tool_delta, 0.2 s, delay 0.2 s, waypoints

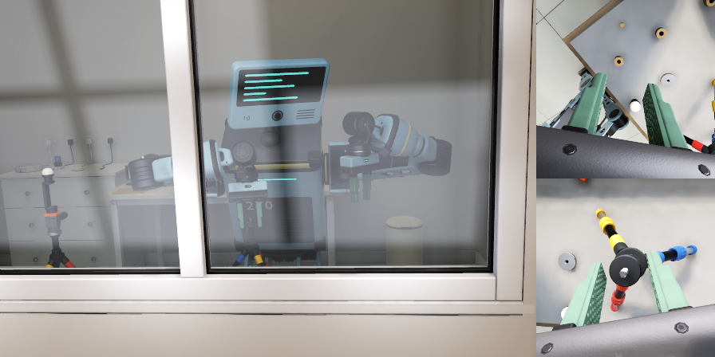R -69 414 1598, 5 91 -40, -99 1 -12, 40. L 249 349 1602, 1 100 -1, -81 0 -59, 36. Base. Camera 643, -1 17 98, 100 4 0

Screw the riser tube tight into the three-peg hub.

R500499501500488497500 L500501500499501500500 B501500500
